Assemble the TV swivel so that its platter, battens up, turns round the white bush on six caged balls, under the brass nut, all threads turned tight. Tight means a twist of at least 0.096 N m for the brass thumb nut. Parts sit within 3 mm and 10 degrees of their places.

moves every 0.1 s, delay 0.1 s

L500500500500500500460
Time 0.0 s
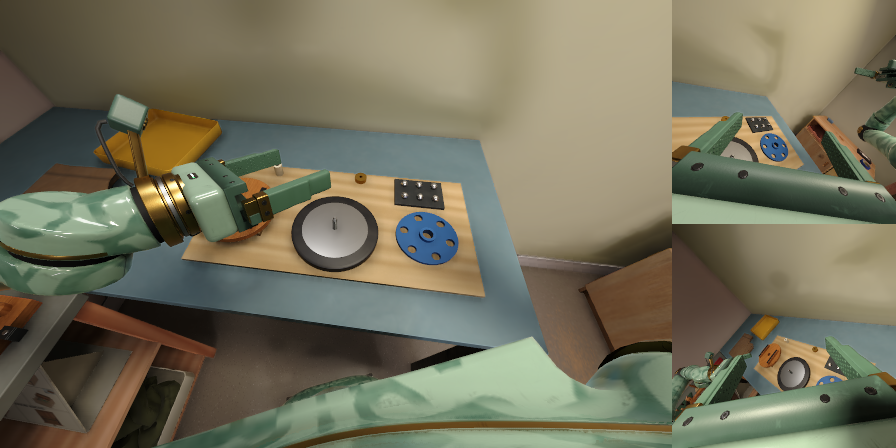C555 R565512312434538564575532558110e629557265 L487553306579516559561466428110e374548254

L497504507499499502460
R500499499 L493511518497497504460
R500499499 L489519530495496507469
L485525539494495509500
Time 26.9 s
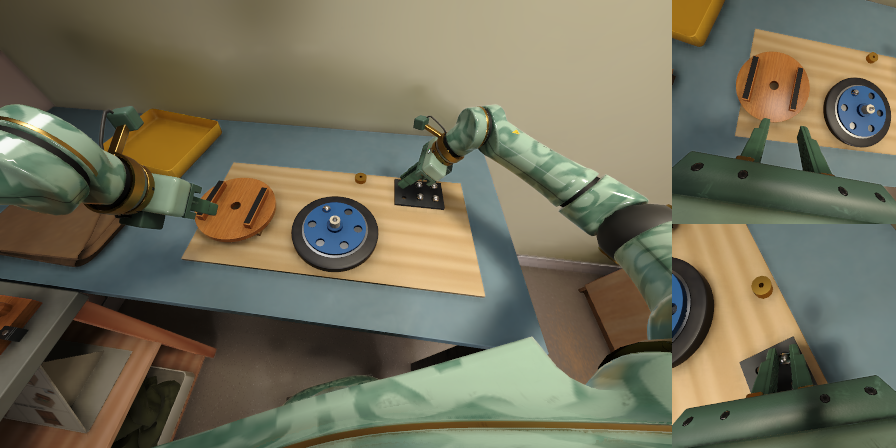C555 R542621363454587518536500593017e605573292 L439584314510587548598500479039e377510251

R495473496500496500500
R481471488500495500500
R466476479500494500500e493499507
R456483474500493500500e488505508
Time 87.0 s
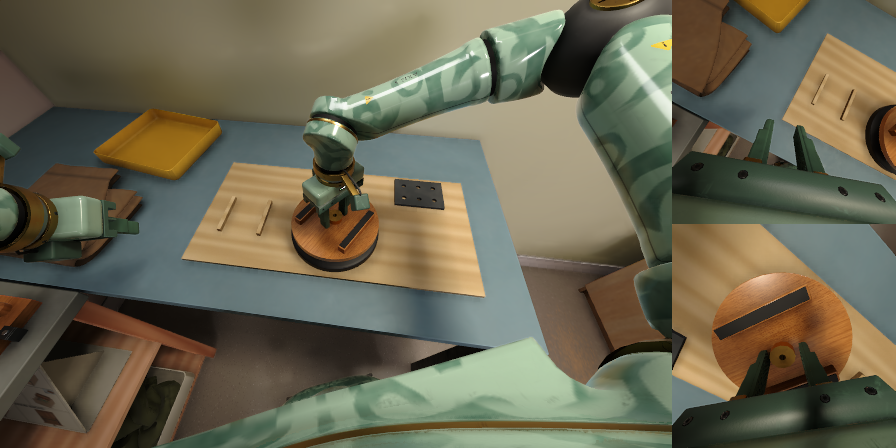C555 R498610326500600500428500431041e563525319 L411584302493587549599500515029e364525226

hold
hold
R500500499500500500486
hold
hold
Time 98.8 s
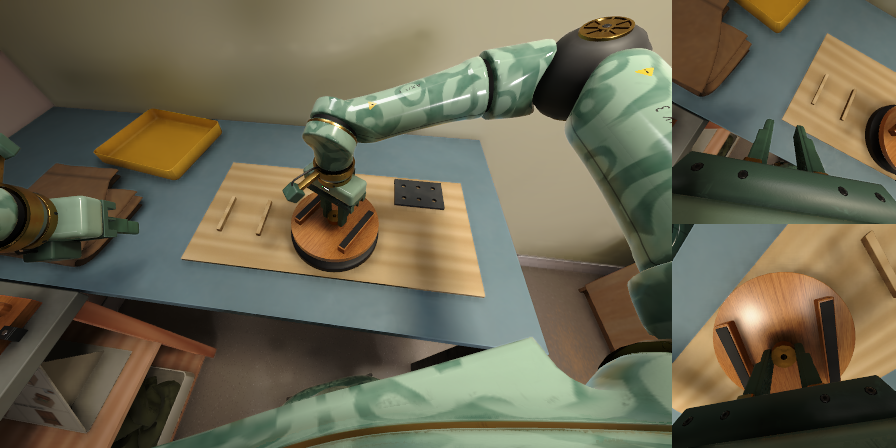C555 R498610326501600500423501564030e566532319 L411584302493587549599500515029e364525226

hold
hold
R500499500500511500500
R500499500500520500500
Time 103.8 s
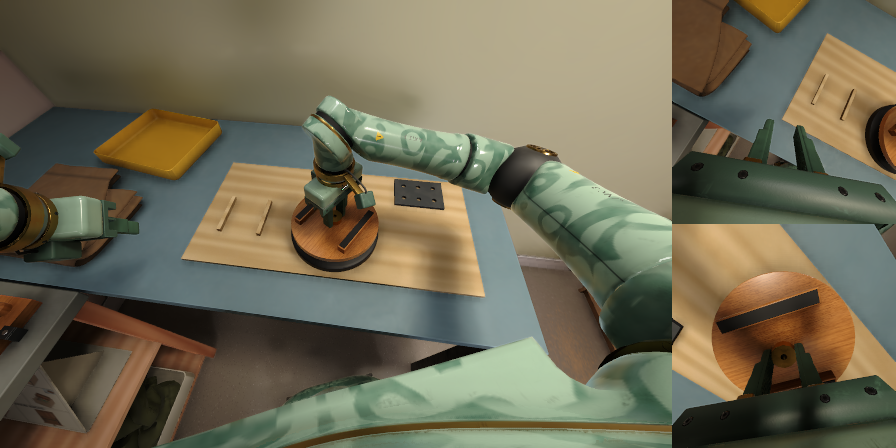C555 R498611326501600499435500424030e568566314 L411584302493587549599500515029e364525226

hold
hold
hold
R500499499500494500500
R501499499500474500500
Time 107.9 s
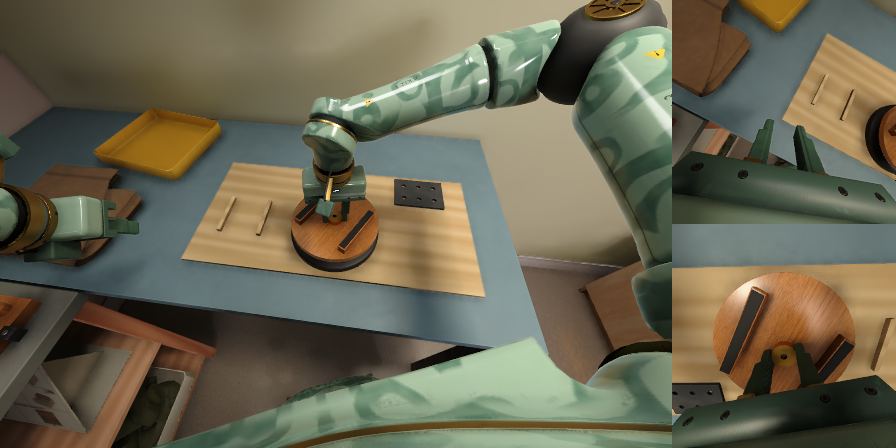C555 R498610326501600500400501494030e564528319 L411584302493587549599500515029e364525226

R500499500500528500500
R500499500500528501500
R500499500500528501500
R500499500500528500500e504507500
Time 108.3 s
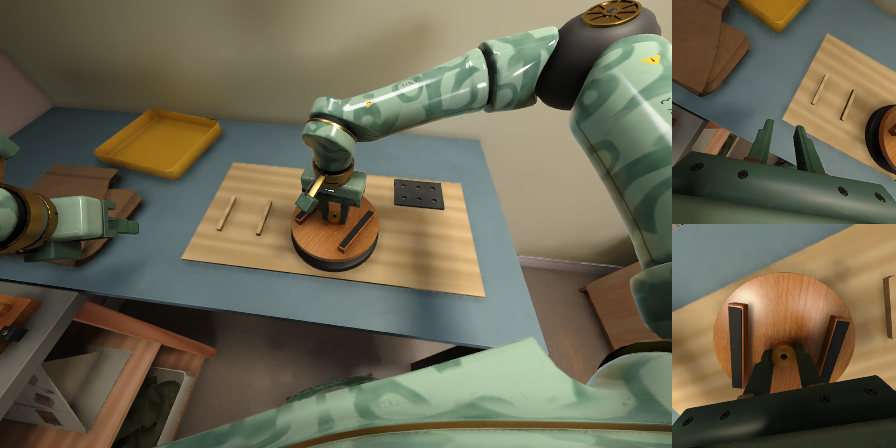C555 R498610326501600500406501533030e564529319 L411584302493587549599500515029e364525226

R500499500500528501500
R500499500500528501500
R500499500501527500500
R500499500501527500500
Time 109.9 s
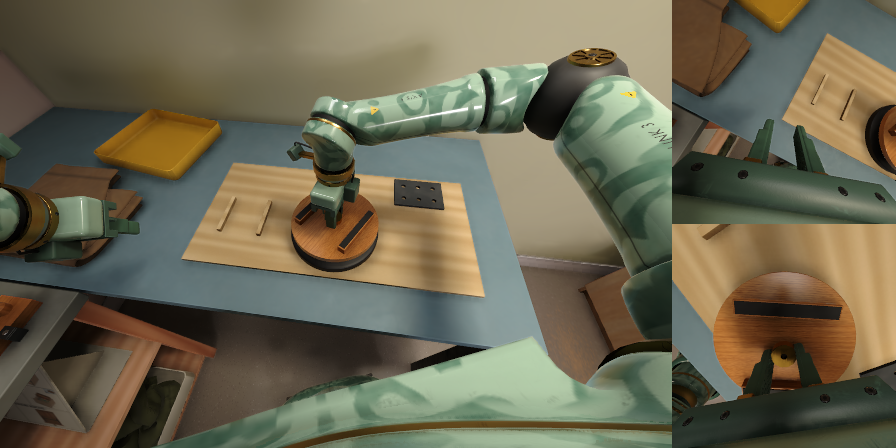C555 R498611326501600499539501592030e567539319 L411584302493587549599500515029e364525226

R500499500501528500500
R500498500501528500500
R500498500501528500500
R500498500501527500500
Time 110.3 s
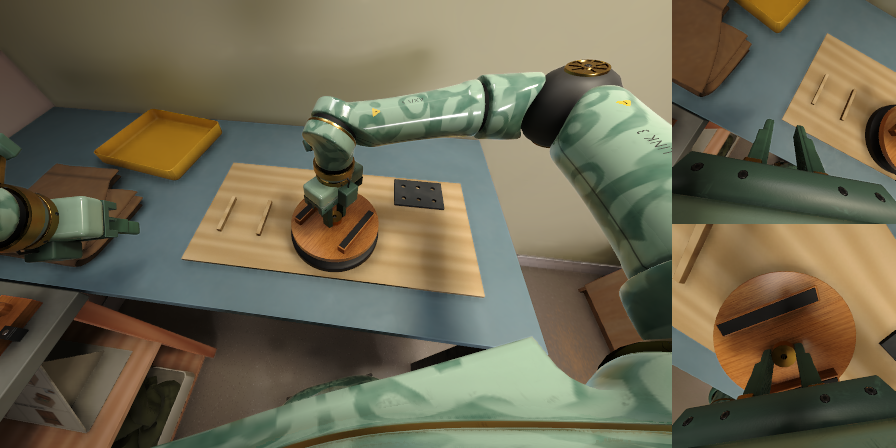C555 R498611326501600499573500568030e568542319 L411584302493587549599500515029e364525226

R500498500501527500500
R500498500502528500500
R500498500501528500500
R500498500501528499500
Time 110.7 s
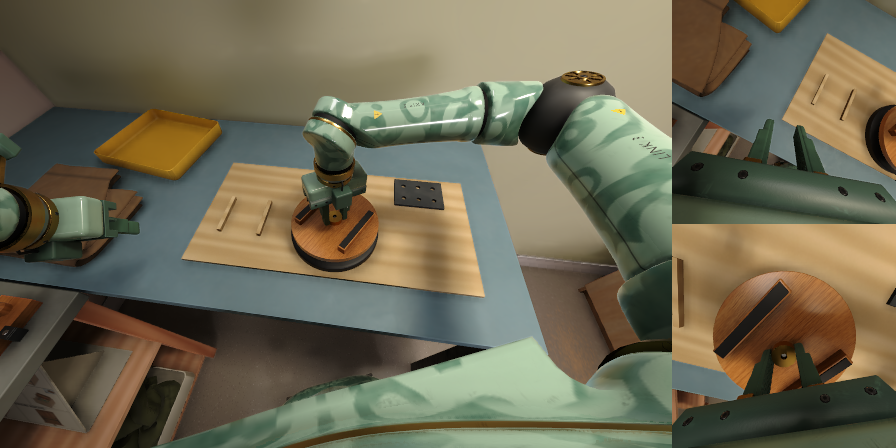C555 R498611326500600499594500534030e569545319 L411584302493587549599500515029e364525226

R500498501501528499500
R500498501501528499500
R500498501501528499500
R500498501501527499500
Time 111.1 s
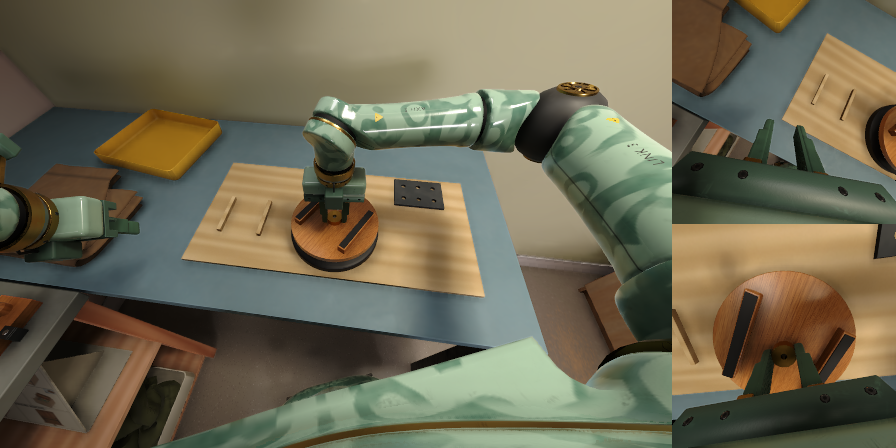C555 R498611326500600499600500493030e569547318 L411584302493587549599500515029e364525226

R500498501501527499500
R500498501501528499500
R500498501501528499500
R500498501501528499500
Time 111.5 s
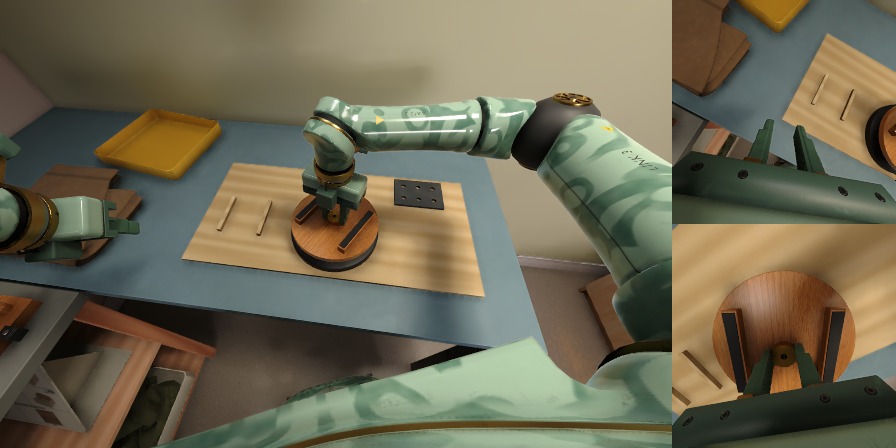C555 R498611326500600499589499454030e569550318 L411584302493587549599500515029e364525226

R500498501501527499500
R500498501501527499500
R500498501500528500500
R500498501500528500500
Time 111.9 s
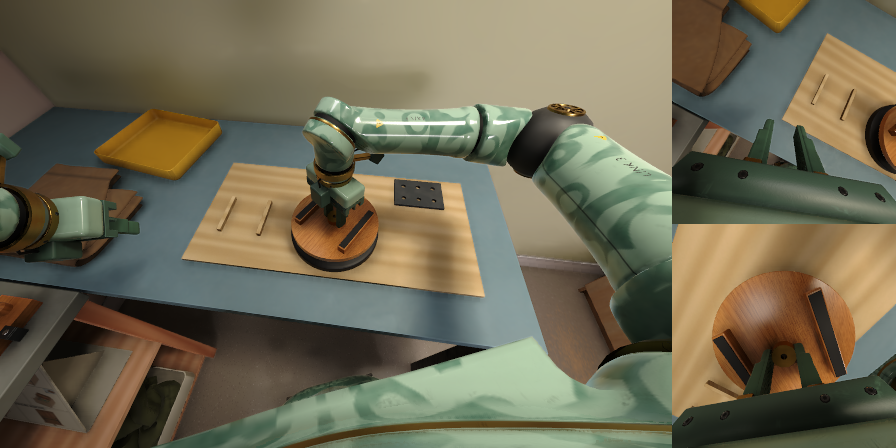C555 R498611326500600500564499423030e569553317 L411584302493587549599500515029e364525226

R500498501500528500500
R500498501500528500500
R500498501500527500500
R500498501500520500500
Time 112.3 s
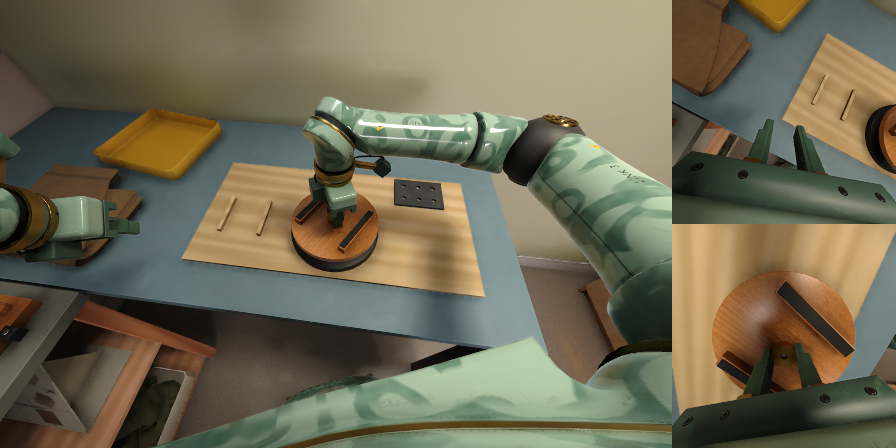C555 R498611326500600499527499404030e569557316 L411584302493587549599500515029e364525226

R500498501500510500500
hold
hold
R500500500500500500500
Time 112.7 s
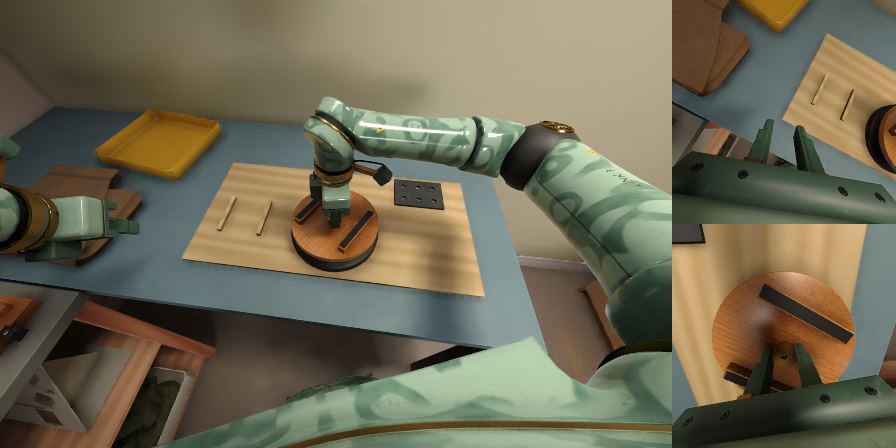C555 R498611326500600500508499400030e569558316 L411584302493587549599500515029e364525226

hold
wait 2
R500500500500500500500
hold
hold
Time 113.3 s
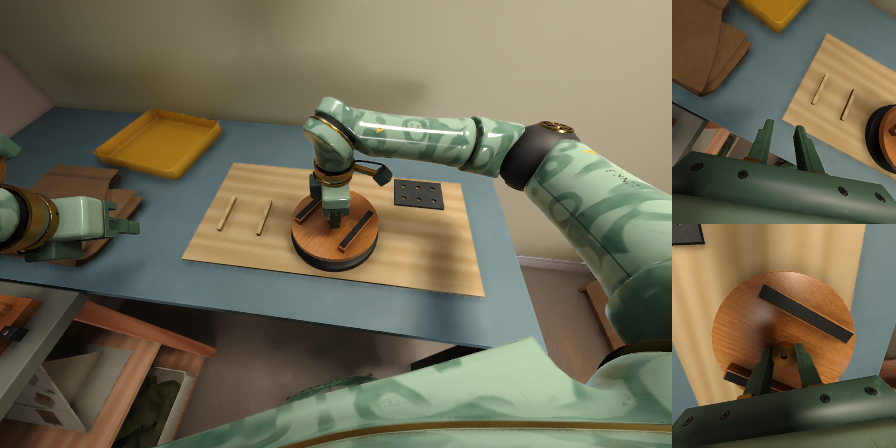C555 R498611326500600500507499400030e569558316 L411584302493587549599500515029e364525226

hold
R500500500500499500511
hold
hold
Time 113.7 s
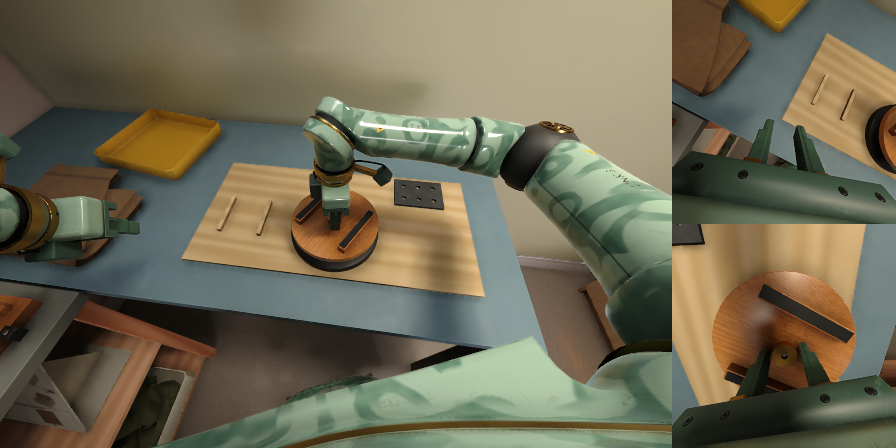C555 R498611326500600500507500400041e569558316 L411584302493587549599500515029e364525226

R500499499500483499500
R501498499500461499500
R501498500500449500500
R500499500500446500500
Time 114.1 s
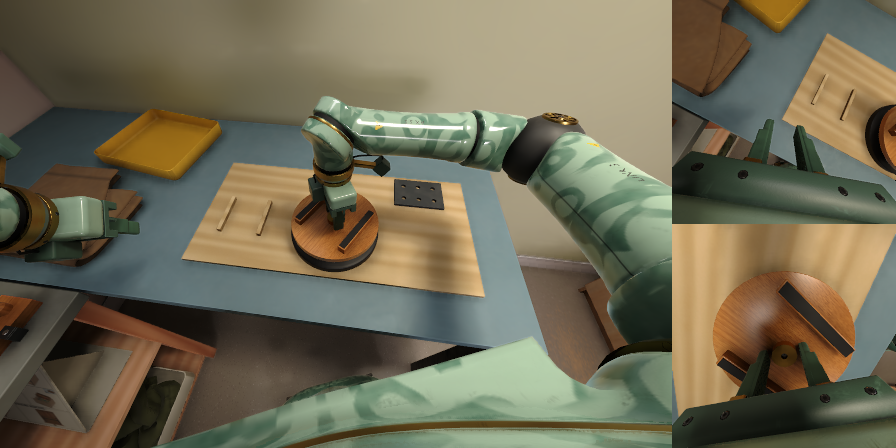C555 R498611326501600500542499409041e569556317 L411584302493587549599500515029e364525226

R500499499500446500500
R500499499500446500500
R501499499500447500500
R501499500500447500500
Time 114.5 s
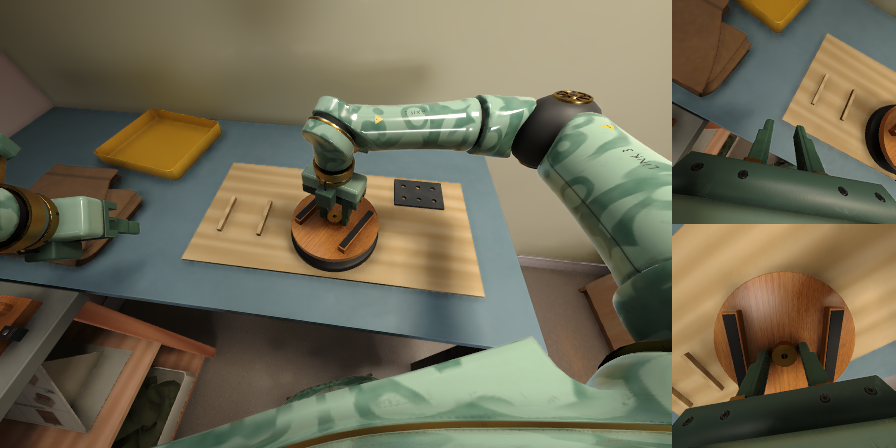C555 R498610326501600500594499466041e569549318 L411584302493587549599500515029e364525226

R500499500500447500500
R500500499500446500500
R500500499500446499500
R500499500500447500500
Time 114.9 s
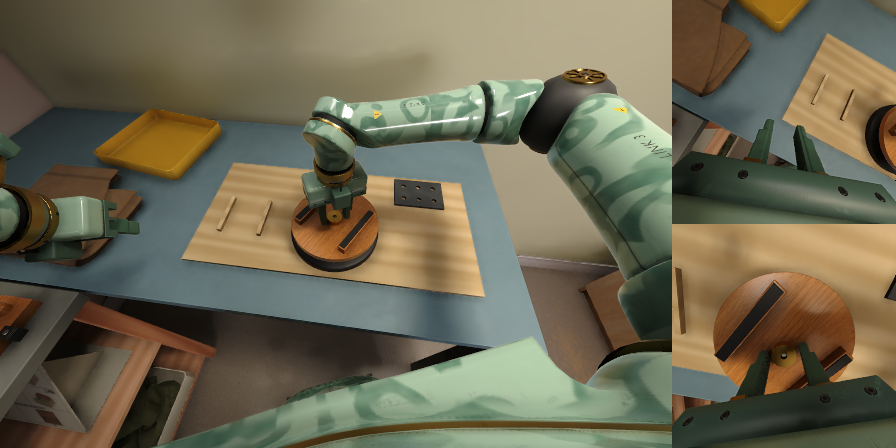C555 R498611326501600500591499542041e569544319 L411584302493587549599500515029e364525226

R500499500500462500500
hold
R500499499500497500500
hold
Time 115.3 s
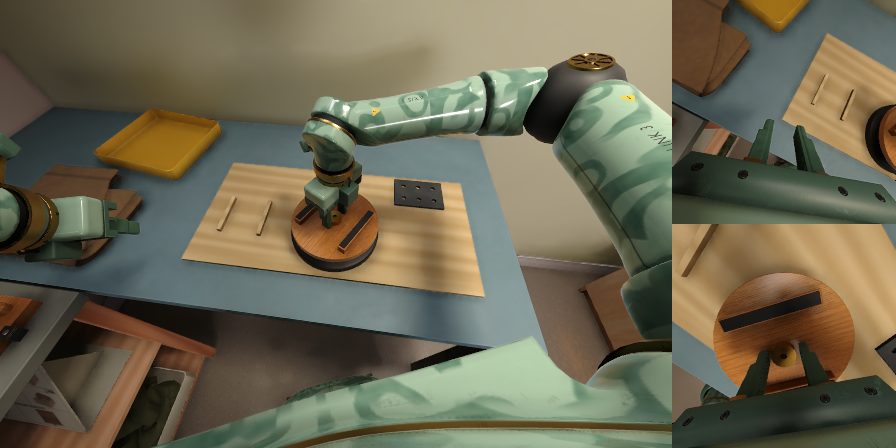C555 R498610326501600500564499577041e568540319 L411584302493587549599500515029e364525226

R500500500500500500486
hold
hold
R500500500500509500500
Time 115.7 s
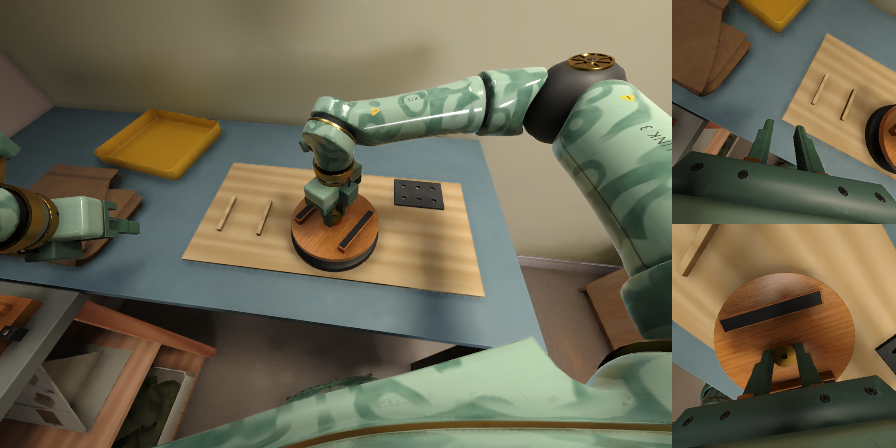C555 R498610326501600500564499577030e568540319 L411584302493587549599500515029e364525226

R500500500500520500500
R500500500500526500500
R500500500500528500500
R500500500500528500500
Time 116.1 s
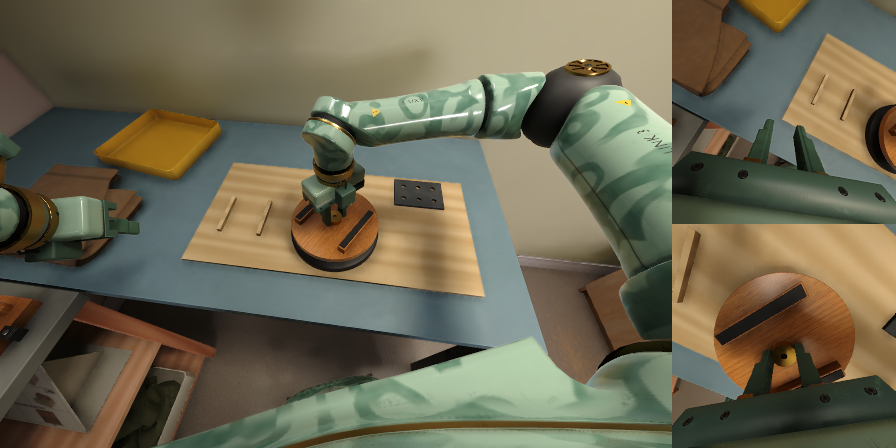C555 R498610326501600500583499556030e568541319 L411584302493587549599500515029e364525226

R500500500500528500500
R500500500500528500500
R500500500500528500500
R500500500500528501500
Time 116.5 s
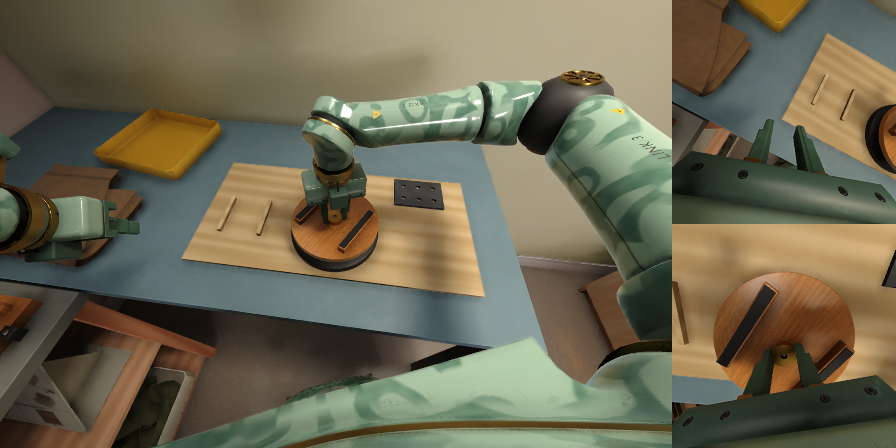C555 R498610326501600500598499517030e568544319 L411584302493587549599500515029e364525226

R500500500501528501500
R500499500500527500500
R500499500500527500500
R500499500500528500500
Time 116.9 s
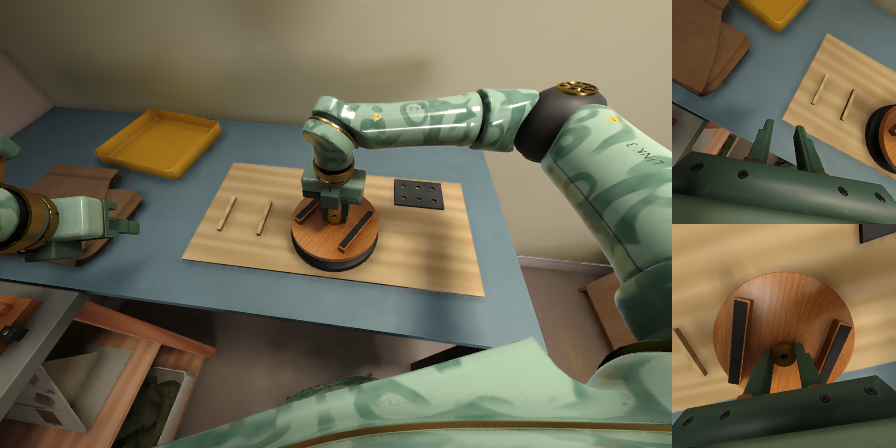C555 R498610326501600499597499477030e569547318 L411584302493587549599500515029e364525226

R500499500501528500500
R500499500501528500500
R500499500500528501500
R500500500500493500500
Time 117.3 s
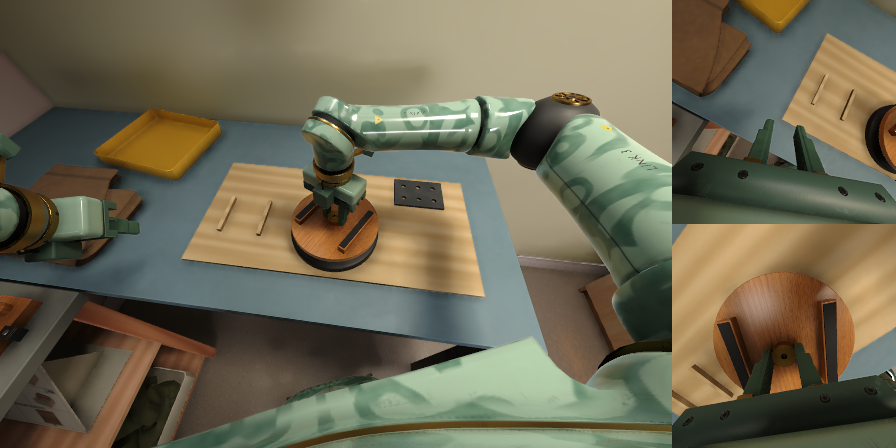C555 R498610326501600500580499440030e569550318 L411584302493587549599500515029e364525226

hold
hold
R500500499
hold
R500500499500502500500
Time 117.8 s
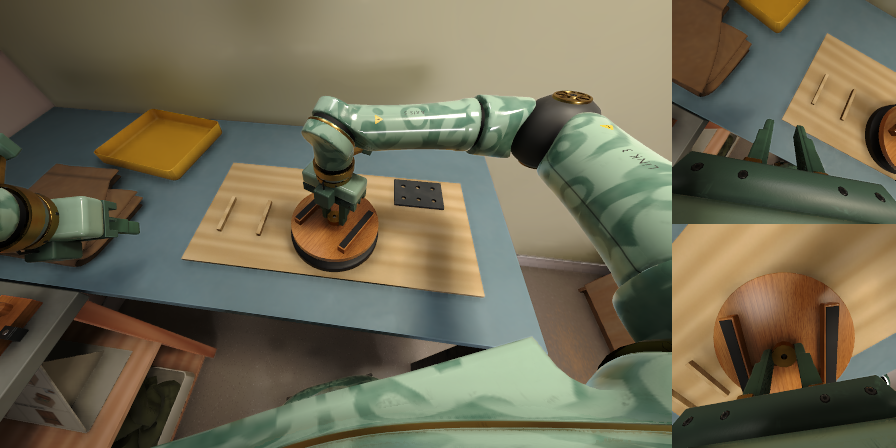C555 R498610326501600500586499449030e569549318 L411584302493587549599500515029e364525226

R500500499500509500500
R500500499500516500500
R500500499500519500500
R500500499500517500500
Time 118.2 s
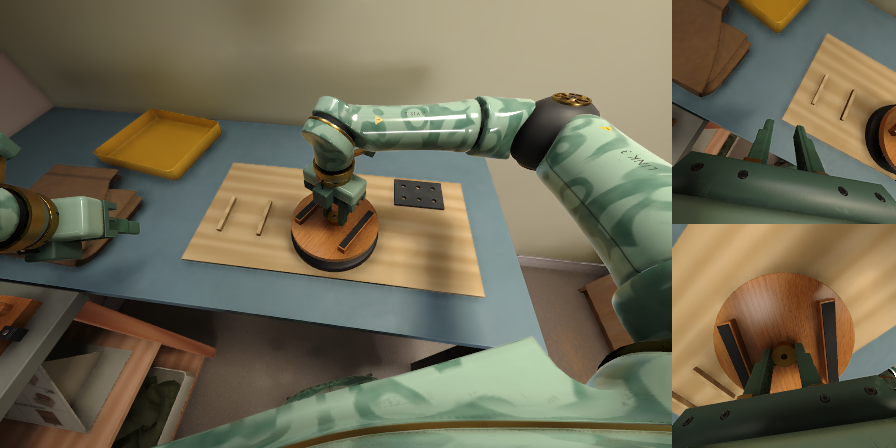C555 R498610326501600500579499439030e569550318 L411584302493587549599500515029e364525226

R500500500500510500500
R500500500500506500500
hold
hold
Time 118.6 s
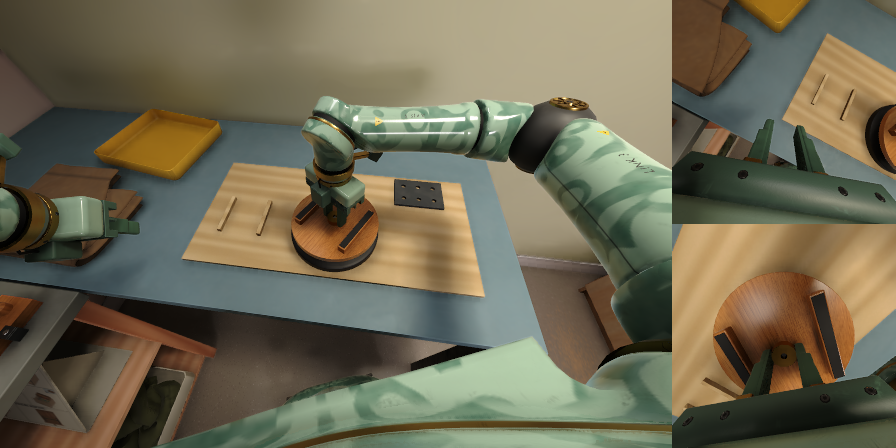C555 R498610326501600500571499429031e569551318 L411584302493587549599500515029e364525226

hold
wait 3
R500500500500502500524
hold
hold
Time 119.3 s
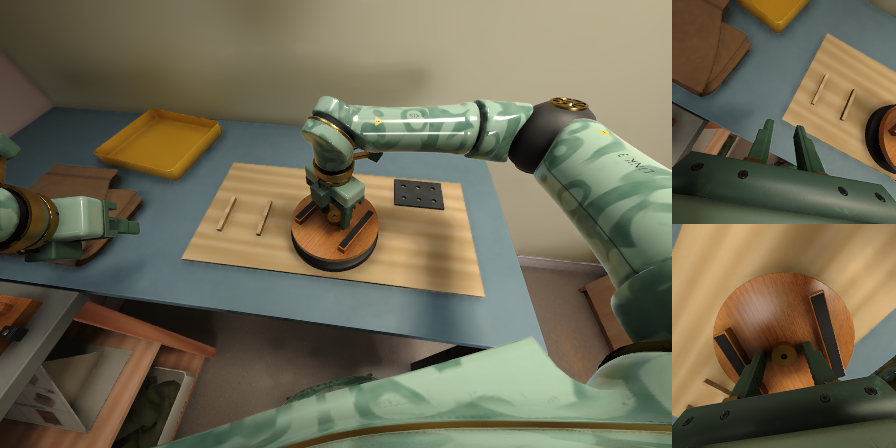C555 R498611326501600500570499428055e569551318 L411584302493587549599500515029e364525226

hold
R500496499
R501484499
R503471497500499500500
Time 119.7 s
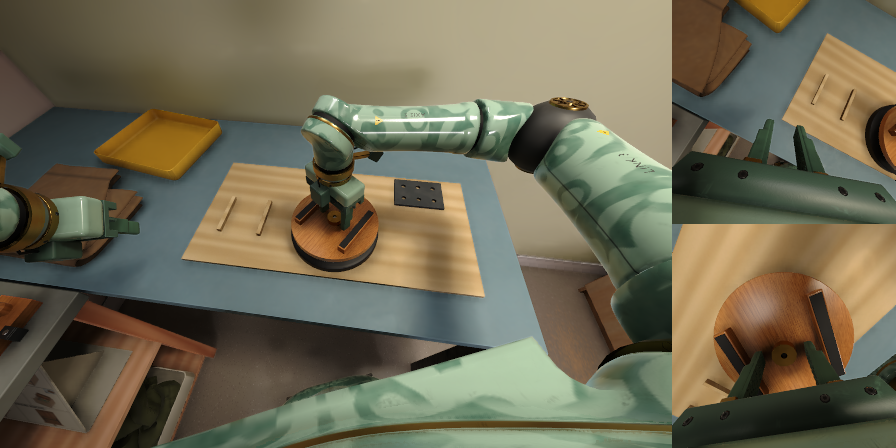C555 R498609326501600500569499428055e569551318 L411584302493587549599500515029e364525226

R508460490500495500500
R513457482500491500500
R518459474500487500500
R520466471500486501500
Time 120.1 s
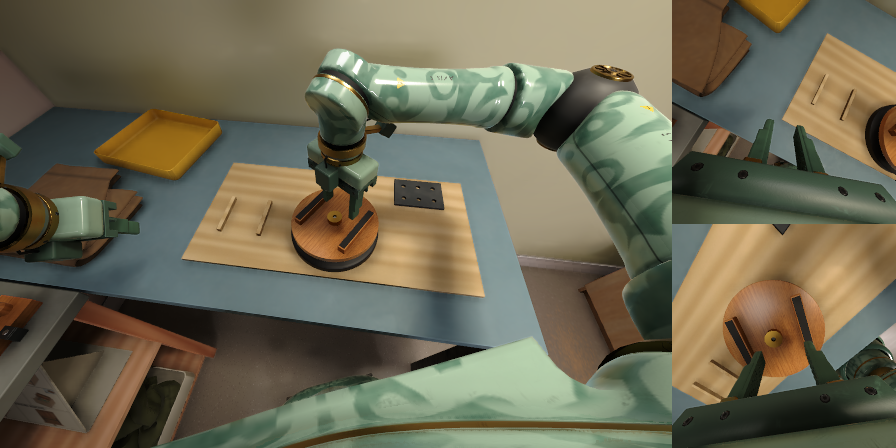C555 R502593321501600500575500434055e572543318 L411584302493587549599500515029e364525226

R517474476500488500500
R513483483500491500500
R506492491
R502497497
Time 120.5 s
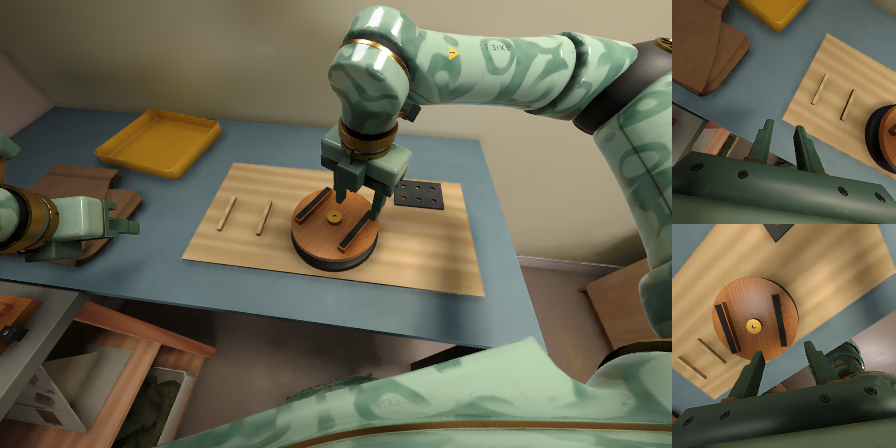C555 R508583312500600501585501447055e579536317 L411584302493587549599500515029e364525226

hold
hold
hold
hold
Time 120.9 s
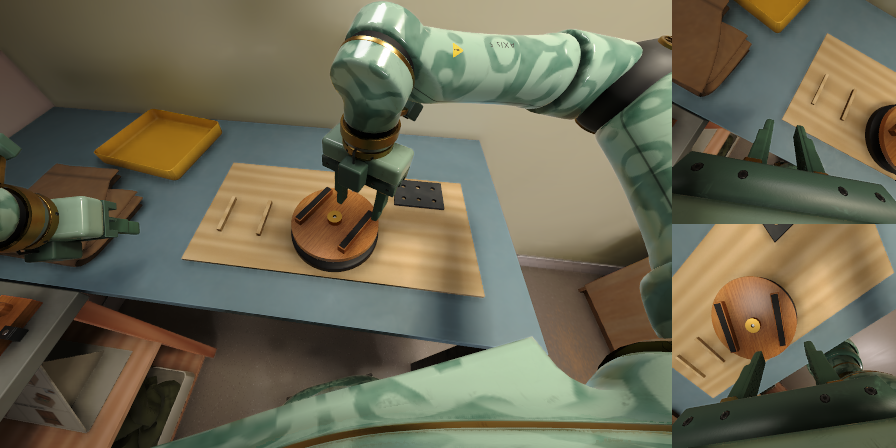C555 R508583312500600501585500447055e580535317 L411584302493587549599500515029e364525226

hold
hold
hold
hold
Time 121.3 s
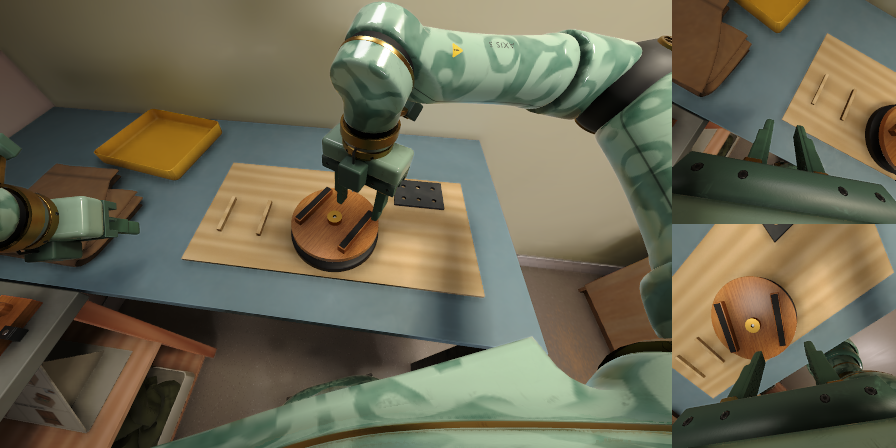C555 R508583312500600500585500447055e580535317 L411584302493587549599500515029e364525226

done
